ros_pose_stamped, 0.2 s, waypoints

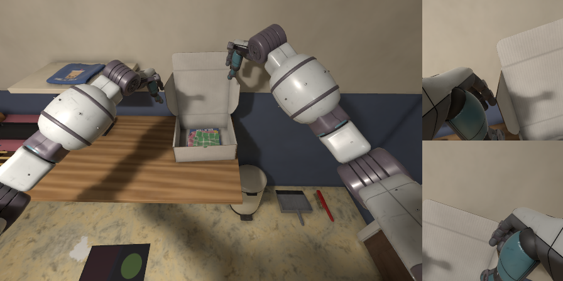R 942 -81 1183, 36 28 -89, 93 -2 37, 51, tips 22 23 153, 30 94 155, 6 94 154. L 918 226 1083, 35 -22 -91, -93 -17 -32, 51, tips 22 -22 153, 30 -93 154, 6 -94 154. Base. Head 0 43. Camera 165 0 1504, 73 0 -68, 0 -100 0
right_pose: {position: {x: 0.9420, y: -0.0814, z: 1.1835}, orientation: {x: 0.676, y: 0.698, z: 0.235, w: 0.032}}
right_gripper: {position: 0.0507}
right_thumb: {thumb_x: 0.0215, thumb_y: 0.0226, thumb_z: 0.1534}
right_index: {index_x: 0.0297, index_y: 0.0937, index_z: 0.1551}
right_middle: {middle_x: 0.0061, middle_y: 0.0936, middle_z: 0.1544}
left_pose: {position: {x: 0.9181, y: 0.2259, z: 1.0828}, orientation: {x: -0.735, y: 0.644, z: -0.210, w: 0.034}}
left_gripper: {position: 0.0505}
left_thumb: {thumb_x: 0.0217, thumb_y: -0.0223, thumb_z: 0.1531}
left_index: {index_x: 0.0300, index_y: -0.0928, index_z: 0.1542}
left_middle: {middle_x: 0.0061, middle_y: -0.0937, middle_z: 0.1544}
base: {forward: 0.0000, left: 0.0000, turn_left: 0.000}
head: {pan: -0.001, tilt: 0.752}

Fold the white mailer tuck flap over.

right_pose: {position: {x: 0.9529, y: -0.0626, z: 1.1978}, orientation: {x: 0.682, y: 0.693, z: 0.231, w: 0.030}}
right_gripper: {position: 0.0493}
right_thumb: {thumb_x: 0.0214, thumb_y: 0.0221, thumb_z: 0.1534}
right_index: {index_x: 0.0303, index_y: 0.0925, index_z: 0.1545}
right_middle: {middle_x: 0.0060, middle_y: 0.0935, middle_z: 0.1544}
left_pose: {position: {x: 0.9181, y: 0.2279, z: 1.0828}, orientation: {x: -0.735, y: 0.643, z: -0.211, w: 0.034}}
left_gripper: {position: 0.0508}
left_thumb: {thumb_x: 0.0215, thumb_y: -0.0219, thumb_z: 0.1532}
left_index: {index_x: 0.0297, index_y: -0.0933, index_z: 0.1546}
left_middle: {middle_x: 0.0061, middle_y: -0.0936, middle_z: 0.1545}
base: {forward: 0.0000, left: -0.0001, turn_left: 0.000}
head: {pan: -0.003, tilt: 0.752}
